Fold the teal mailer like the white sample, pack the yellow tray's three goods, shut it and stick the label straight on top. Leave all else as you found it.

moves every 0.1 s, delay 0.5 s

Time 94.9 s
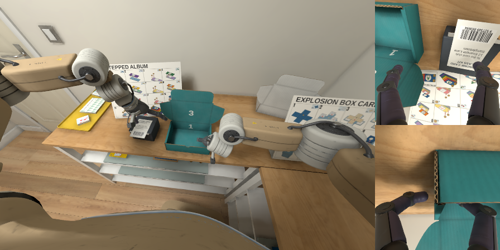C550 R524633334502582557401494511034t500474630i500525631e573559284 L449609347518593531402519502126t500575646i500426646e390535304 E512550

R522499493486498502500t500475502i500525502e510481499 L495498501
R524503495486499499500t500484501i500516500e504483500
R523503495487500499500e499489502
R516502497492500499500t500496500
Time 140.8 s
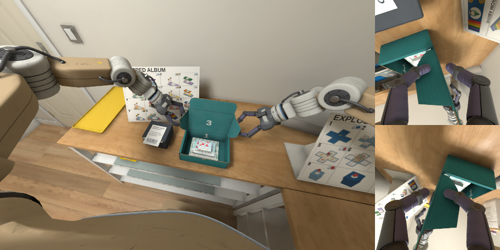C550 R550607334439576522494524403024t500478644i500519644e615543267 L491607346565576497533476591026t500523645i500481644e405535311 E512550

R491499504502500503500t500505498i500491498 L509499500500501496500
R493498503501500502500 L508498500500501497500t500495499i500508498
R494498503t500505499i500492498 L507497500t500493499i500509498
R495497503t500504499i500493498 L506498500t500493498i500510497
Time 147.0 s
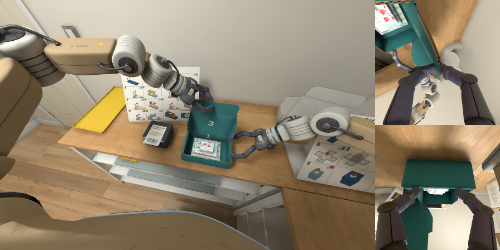C550 R547621319433573513480499402065t500460646i500541647e619554262 L519579341576563517518455588000t500506645i500491646e413526314 E512550

L496505485530500493500
Rt500497501 L496508484528500494500e487529498
Ri500499501 L497512484523500495500
L497515486516499497500
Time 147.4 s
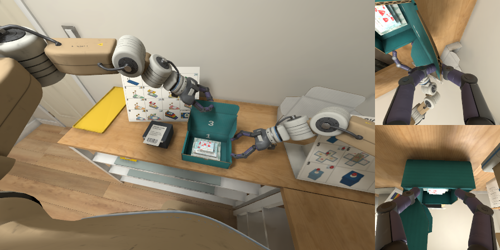C550 R547621319433573513481499402065t500459646i500540647e618554263 L519579341576563518518454587000t500506645i500491646e412526314 E512550

Rt500497500 L497519488509499499500
L497523491t500483491i500523487
L497526491499500501500t500494498i500508497
Ri500500501 L497527491497500501500t500502501i500499500
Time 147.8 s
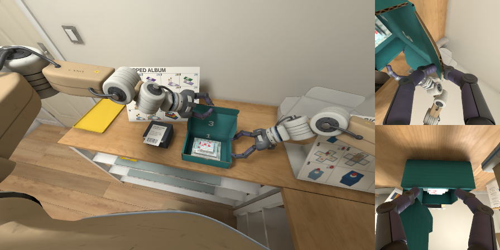C550 R547621319433573513481499402065t500459646i500540647e619554263 L518580336581544539513422561000t500507645i500492646e406535313 E512550

L498527494493500502500t500504501i500498499
L500523498487500503500t500499499i500502498
L501509495476501505500t500496498i500502498e509469508
Ri500500501 L500492493466501507500t500497497i500500498
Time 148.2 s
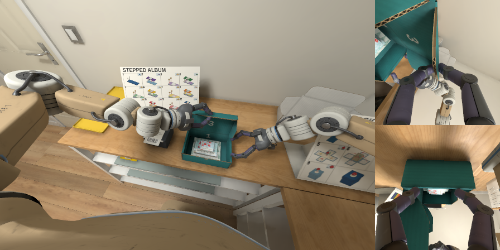C550 R547621319433573513480499402065t500459646i500540647e619554263 L517586332582535546510413549000t500506645i500493646e404547312 E512550

Rt500497501 L498475496460500510500t500510499i500488500
L498462502456500512500t500513499i500488501
L498466504466499509500t500512500
L499481501483499505500t500504501i500495501
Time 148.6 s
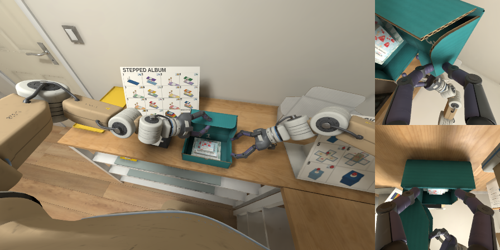C550 R547621319433573513480499402065t500459646i500540646e619554263 L516595329581541542511419557013t500517648i500487647e405551311 E512550

Lt500499501
Ri500499501
Rt500496501
Lt500501500i500499500
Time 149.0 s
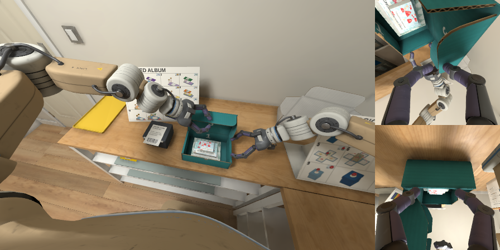C550 R547622319433573513480500402065t500459646i500541646e619554263 L516588327575565511518463591022t500520645i500482646e409530314 E512550

L501488508495500502500t500502500i500497500
L504470520488500505500t500501500i500499500
Rt500496500 L507471529490499506500t500503500i500496500
L508489535497499505500t500501500i500499500
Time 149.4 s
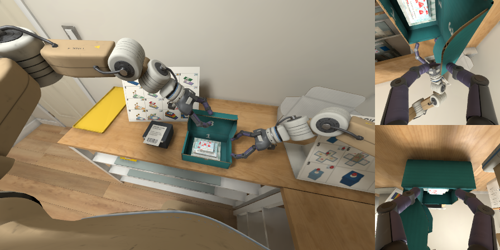C550 R547621319433573513480500402065t500460646i500541646e619554262 L516583327572569502519477596030t500524646i500477647e412526314 E512550

Rt500495500 L505509522499500506500t500508500i500492500
L499523496495499508500t500503500i500497500
Ri500498502 L495529477500499507500t500503500i500497500e500504501
L493528468512499505500
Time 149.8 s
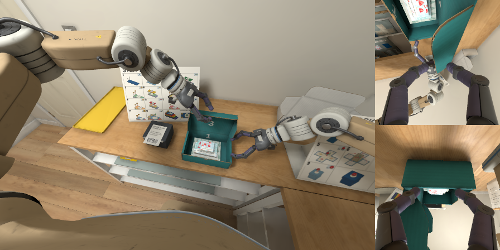C550 R547621319433573513480500402065t500459646i500541646e619554262 L517578332570571496520486597033t500525646i500476647e416522314 E512550

L493531467510499505500i500499500
L494536475497499507500t500499500i500499500
Ri500500501 L496540481493500508500i500499500
L498536486499500507500t500499500i500501500
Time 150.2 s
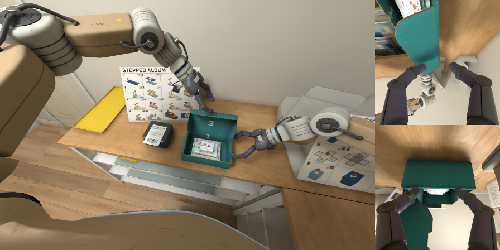C550 R547622319433573513480500402065t500459646i500541646e619554262 L518580339562578491520496598043t500531646i500471647e427520314 E512550

Ri500500501 L497531485509499505500t500494499i500509499
Rt500496501 L496526483519499502500i500510498
L496522483524499500500
L496521484526498500500i500510498e521509500
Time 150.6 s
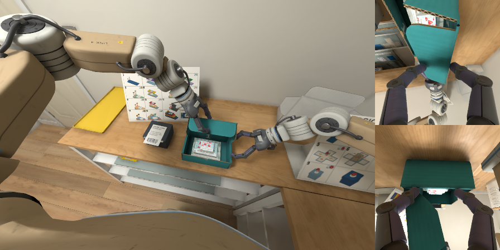C550 R547622319433573513481499402065t500458646i500539647e619554263 L516595327555583497519490598043t500531646i500471646e425523315 E512550

Ri500500501 L496520486523499499500i500509498e524511499
L496521488519500498500t500494499i500507499
L496521486501500501500
Ri500501501 L495517483477500506500
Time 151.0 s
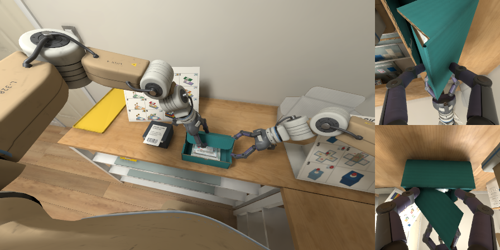C550 R547622319433573513480499402065t500459646i500540647e618554263 L515608320549587508519480596042t500529646i500470647e429528316 E512550

R500506499t500497500 L495517483466501508500i500502500
R502501499 L495521484465501509500i500501500
R500500501500500500500 L500500501501500500500
R499500501t500501500i500502501 L500500502508500499500
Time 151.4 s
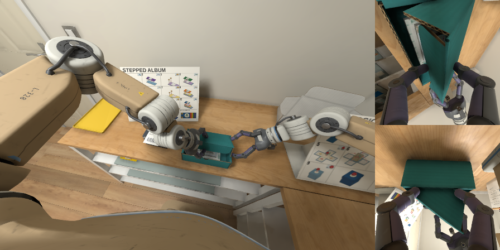C550 R547621319433573513480500402065t500458646i500540647e619554263 L514615316551577539516447583045t500538646i500477645e437533316 E512550

Rt500503500 L501502497t500475499i500505499
Lt500484498i500507498
Ri500498500 L500504494496501501500
Ri500498500 L500503495
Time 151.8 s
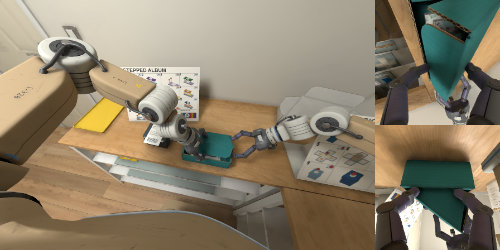C550 R548621319434574513480499402066t500457646i500539647e619554263 L514615312548587515517474595065t500560644i500478645e433531316 E512550

Ri500497500 L500499500493501501500
Ri500497500 L500494505488500501500
L500490509487499500500
L499488511488498500500
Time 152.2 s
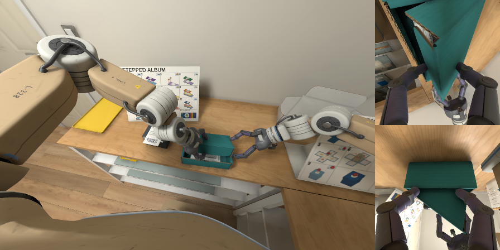C550 R547621318434574512481499402068t500458646i500542647e619553262 L514613312549584524516465592050t500542647i500475646e434531315 E512550

R499499498501497499500i500496500 L499491508492499500500
R500498497502494499500
R499500498501495499500 Lt500493499
R498502499i500500499
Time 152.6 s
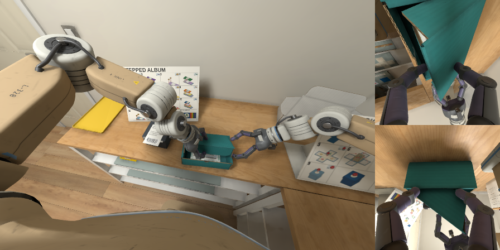C550 R547621318434574512481499402067t500459646i500542647e619553262 L514612313548586517516472595045t500537646i500475646e431530315 E512550

R498506499i500501500
R499509498i500501500
R499509498i500501501
hold
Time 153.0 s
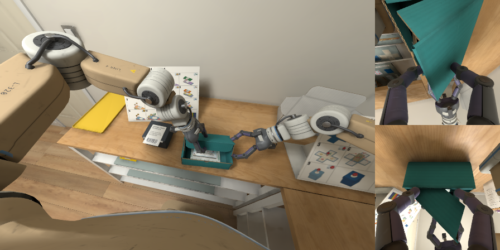C550 R547621318433574510485500401064t500459646i500539647e618553263 L514609316548587508514483597041t500532646i500474646e429529315 E512550

Ri500502502
hold
hold
L498501498501499500500
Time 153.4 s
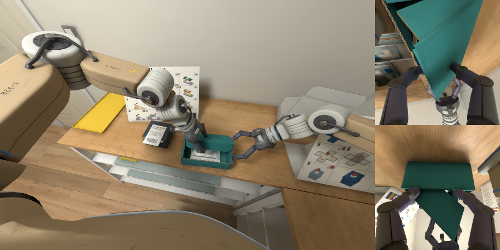C550 R547622318433573509487500401064t500459646i500539645e617553264 L514609317548587508514483597041t500532646i500474646e429529315 E512550

L498503496503499500500
Ri500502503 L498504495505499500500
L498504495505499500500
L498504494505499500500
Ri500503503 L498504494505499500500
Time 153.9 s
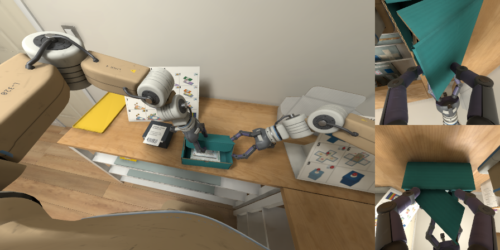C550 R547622318432573508487499401064t500459646i500540645e617553264 L514609317548587509514483597041t500532646i500474646e429529316 E512550

L498504494505499501500
L498504494506499501500
L498504494506499500500
Ri500504502 L498504494506499500500
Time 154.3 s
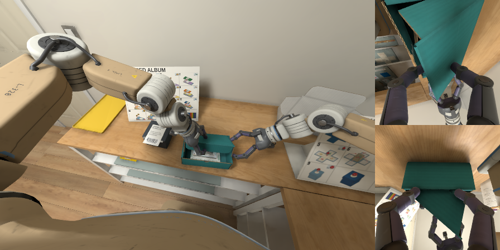C550 R547622318432573508487499401064t500459646i500540646e617553264 L514611315548586516513475596041t500532646i500474646e430530316 E512550

L498505495506499501500e514500499
L498505494506499501500
L499503495504500500500
L499501497502500500500
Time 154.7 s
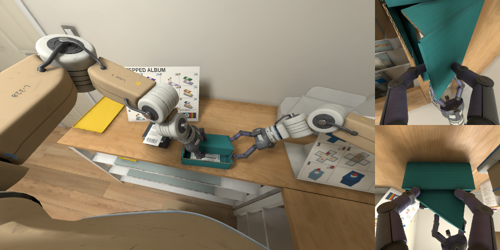C550 R547622318432573508487498401064t500459646i500540647e617553264 L513613314547585524512467594042t500533646i500474646e433530315 E512550

Ri500505502
L499499498
R499509497
L498505496504500499500
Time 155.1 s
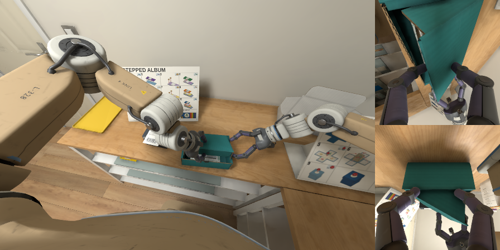C550 R547622318432573508487498401064t500459646i500540647e617553264 L513615312546583532511459590042t500533646i500475646e439530315 E512550

Ri500505501 L498513492510500499500
L497514487500500500500
L497508483478500503500i500506499
R500505497i500505502 L497505483467500504500t500496500i500501500
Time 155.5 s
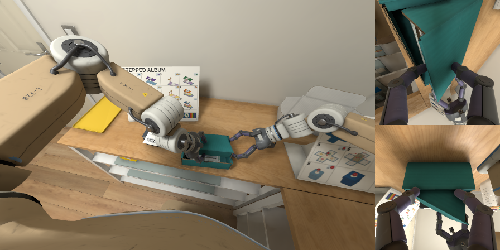C550 R547622318432573508487498401064t500459646i500540647e617553264 L513615312546582533511458590042t500533646i500474646e440531315 E512550

R501500497i500505502 L498507485469501503500t500499500i500497501
R507493497 L498509488476501503500t500498500i500497500e489509501
R514486497 L498510489483501502500e496509500
R520480496i500498499 L499501494490501501500t500495500i500498501e498503500
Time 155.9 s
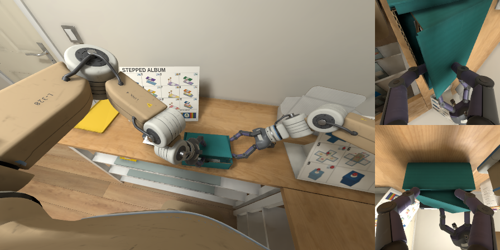C550 R547622318432573508487498401065t500459646i500540646e616553265 L513620309546582533511457590040t500534646i500478645e443535314 E512550

R521480495i500496499 L498491494t500495501e500496500
R515484497i500496499 L492481498e491488501
R506492498 L480476501t500497500i500493500e478483500
L479482502
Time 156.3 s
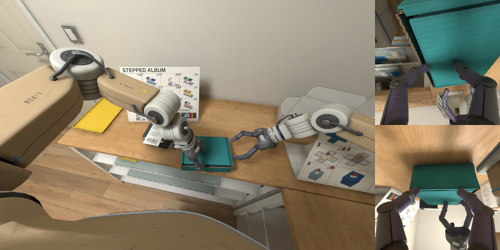C550 R549620317433574508487499401070t500459646i500545648e618553263 L512622304543590501512493599044t500537646i500477646e434536315 E512550

L490492500
hold
hold
L500500498502500499500
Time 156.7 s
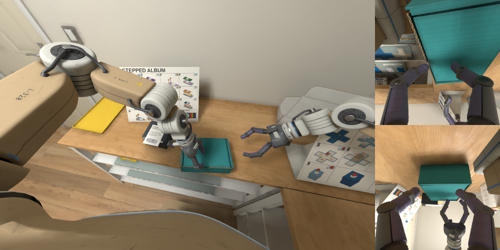C550 R557614316433574509486500401066t500459646i500542647e622548259 L509617303542590496513499599039t500532646i500476647e431534315 E512550

L498505494510499491500
L496510489519498483500
R498498499 L495510487521498481500
L497507488519498482500
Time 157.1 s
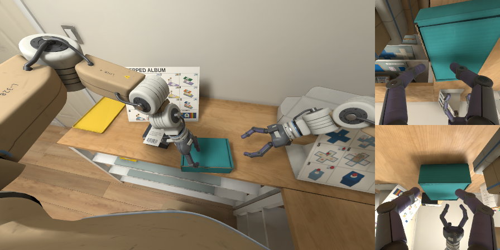C550 R557613316434574509487500401066t500459646i500541647e623547259 L506614303542590495513500599045t500531646i500470646e426530315 E512550

L498509492515498486500
L496515499508498494500
L497516505503499498500
L500509508
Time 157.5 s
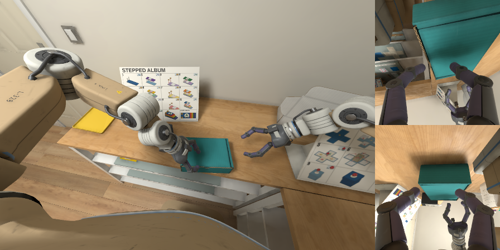C550 R557613316433574509487500401066t500459646i500541647e623547259 L506617300556582512510479597045t500531646i500470646e421536315 E512550

L501503511
L502500515
L503499519
L504499520
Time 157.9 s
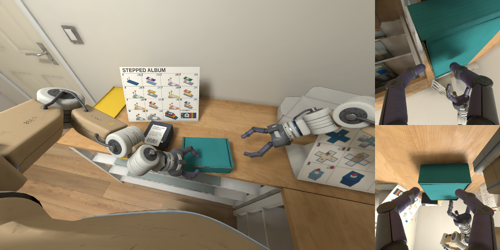C550 R557613316434574509487500401066t500459646i500541647e623547259 L505622299567569527503462592045t500531646i500470646e409557310 E512550

L504499518i500502500e504492504
L502499513
L501497506
L500493497i500503501
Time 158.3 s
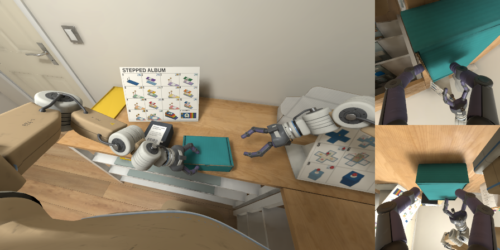C550 R557613316434574509487500401066t500459646i500541647e623547259 L506624305567569527503462592046t500531646i500468646e407559309 E512550

L497486492
L490476492i500501500
L487474495
L491486497
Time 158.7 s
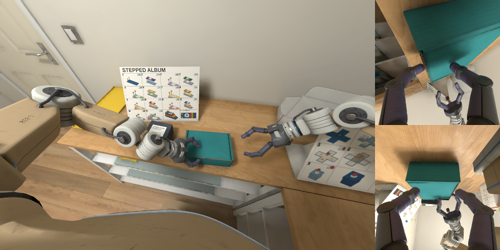C550 R557613316434574509487500401066t500459646i500541647e623547259 L507623312567569527503462592046t500531646i500469646e407556310 E512550

Li500499500
hold
hold
L490495510508505500500t500495500i500505500
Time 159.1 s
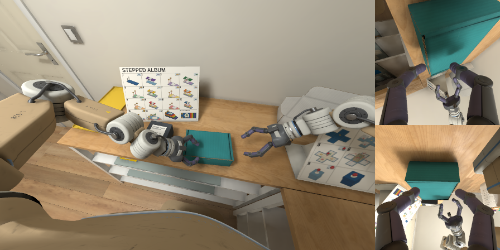C550 R557613316434574509487500401066t500459646i500541647e623547259 L505616310568569527502461592044t500531646i500471647e406552310 E512550

L477491521516509501500
L463492525519511501500t500495500i500505500
L453494524520512501500t500495500i500505500e445498467
L445498516520512501500t500494499i500509498e444497458
L442503507520512500500t500497500i500503500
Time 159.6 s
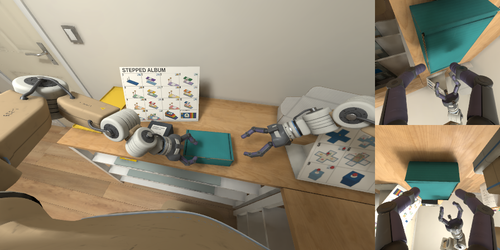C550 R557613316434574509487500401066t500459646i500541647e623547259 L503614309567569527502462592044t500531646i500470647e404549310 E512550

L441507499520511500500t500492498i500511497
L441510495519511501500t500501501i500498501
L440511494520512501500
L444510493520512501500t500504501
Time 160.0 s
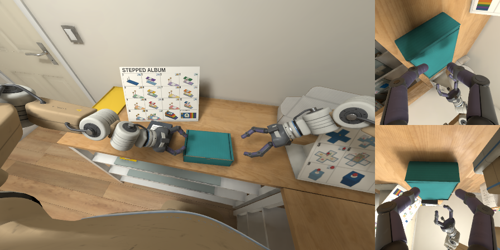C550 R557613316434574509487500401066t500459646i500541647e623547259 L489611320571562533517439577032t500525646i500476647e385548300 E512550

L452509493520512501500t500501500
L465506495519511501500
L483503497511506501500
L495500498
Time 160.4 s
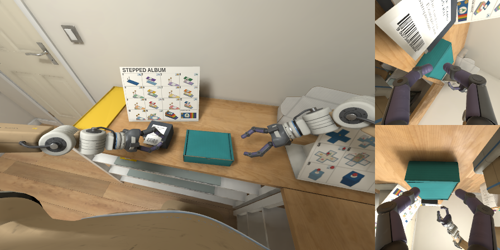C550 R557613316434574509487500401066t500459646i500541647e623547259 L463614321576553538530420553018t500518645i500484645e365547277 E512550

hold
hold
hold
hold
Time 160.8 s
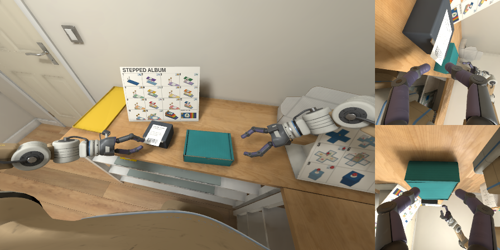C550 R557613317434574509487500401066t500459646i500541647e623547259 L443618319582543538538410521027t500522646i500479647e359544265 E512550

L502498500
L503498500
hold
L501499499
hold
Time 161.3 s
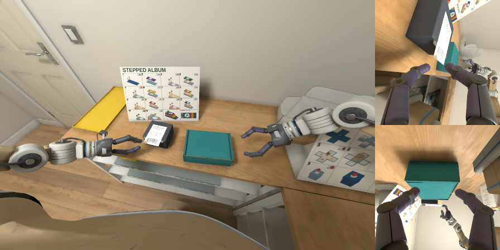C550 R557613317434574509487500401066t500459646i500541647e623547259 L441618318582542538538409518027t500522646i500479647e359544264 E512550

hold
L511503503500501500500t500499500i500501500
L521508507t500496500i500504500
L523507508t500496499i500505499
L520503508t500495500i500505500
L515501505t500498499i500502499
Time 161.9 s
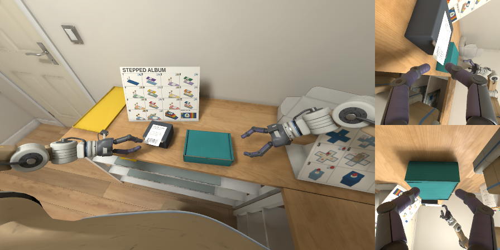C550 R557613317434574509487500401066t500459646i500541647e623547259 L442618319582542538538409518027t500522646i500479647e359544264 E512550

L510500502t500495499i500506498e506503511
L505499500t500496500i500504500
L502499500
Lt500497501i500502501
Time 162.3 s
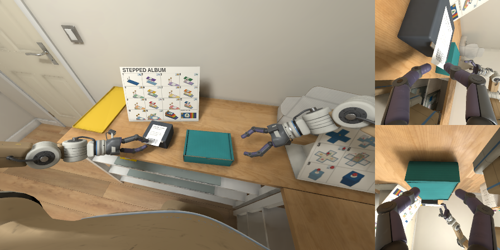C550 R557613317434574509487500401066t500459646i500541647e623547259 L449621322583542537538409518021t500519646i500482647e362548271 E512550

L500498499t500496501i500504501
L500497499t500496500i500504500
L500497499t500495500i500505500
L499494498t500495500i500505500
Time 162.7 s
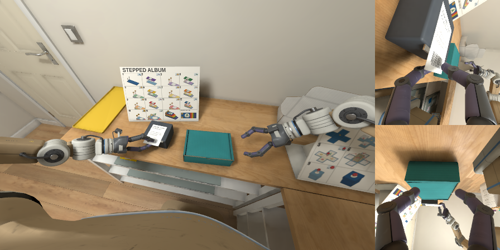C550 R557613316434574509487500401066t500459646i500541647e623547259 L453622323582542537538409518010t500514645i500487645e364550275 E512550

L498490496t500498500i500503500
L496485493t500497498i500505497
L493479489t500494496i500510494
L489473485t500492496i500511494
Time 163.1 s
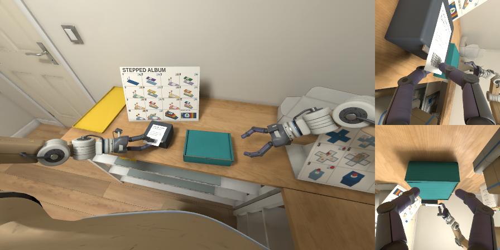C550 R557613316434574509487500401066t500459646i500541647e623547259 L453621323582542538538409518003t500510646i500490647e364550275 E512550

L485469481
L482468478i500511495
L482471477
L489482484
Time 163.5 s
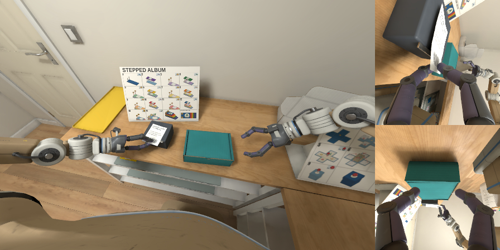C550 R557613316434574509487500401066t500459646i500541647e623547259 L452618322582543538539410518000t500507646i500493647e362547272 E512550

hold
L500499500
L500499500
Rt500506500i500494500 L501497500500500499500
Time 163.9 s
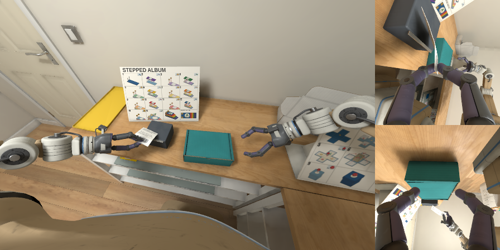C550 R557613316434574509487500401066t500459646i500541647e623547259 L446605315582543538539410518000t500506645i500493646e357539256 E512550

R498498500501500499500t500512500i500488500 L508492509497499498500
R496498502501500497500t500512500i500488500 L517486519494497496500
R495498504501500496500t500512500i500488500 L531485525493495495500
R493498505501500497500t500512500i500487500 L544488525493495495500
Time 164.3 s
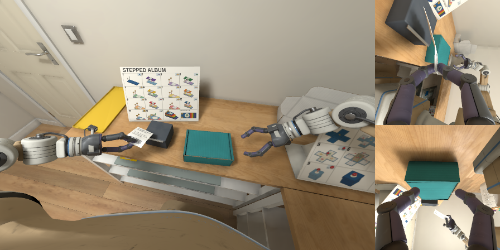C550 R557613317434574509487500401066t500459646i500541647e623547259 L443601311582543538539410518000t500506645i500493646e356537249 E512550

R493498505501500497500t500504499i500494499 L552492520493495496500
R493498504500499497500t500512496i500482494 L555496515492495496500
R493498504500499497500t500504499i500494498 L555499509493495495500e529514553
R493498505501500497500t500511497i500485495 L557502504493495495500e536516552
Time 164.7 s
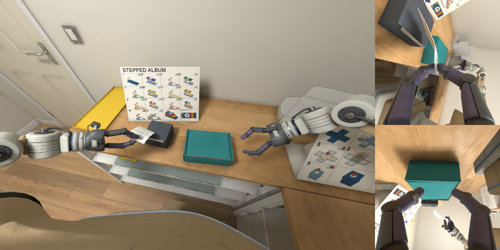C550 R557613318435575510487501401047t500469646i500532647e622547260 L446598316583542537535409523000t500506645i500493646e356538254 E512550

R492498505501500497500t500500501i500500501 L558503499493495495500e541518548
R493498504501500497500t500496502i500506503 L557504494492495495500
R493498504501500497500 L557505491492495496500
R492498504501500497500 L557506489493495496500
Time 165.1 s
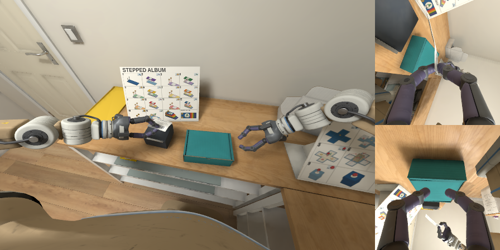C550 R553613320439579510487503401023t500480645i500519646e619546264 L468595325583540538527410536000t500506645i500493646e363544274 E512550

R492498504501500497500 L557506488493495495500
R493498505501500496500 L551508488493496496500e552523517
R492497505501500496500 L532517489496497497500e536522506
R492497504500500497500 L509526491
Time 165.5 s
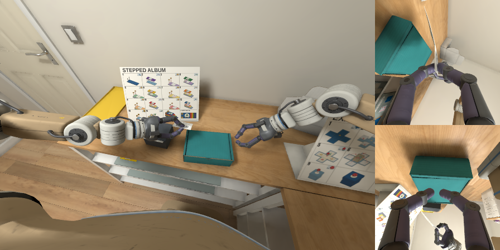C550 R550613322442581511488504401012t500485645i500513644e616545267 L492597326584538539517414547000t500506645i500493646e380552295 E512550

R493498503500499497500 L499527490
R494498502501499497500 L497525489500500500500
R497498502 L498521489
L499516489
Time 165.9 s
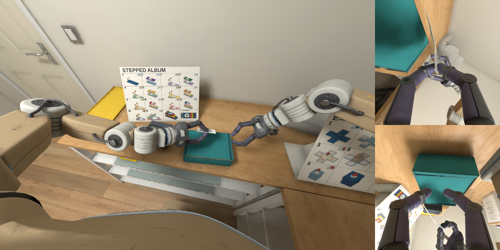C550 R547612325447584512488506401021t500481646i500519646e612544270 L517600322584537541508419558000t500506645i500493646e402563305 E512550

L499513491
L499508494
L499503497
hold
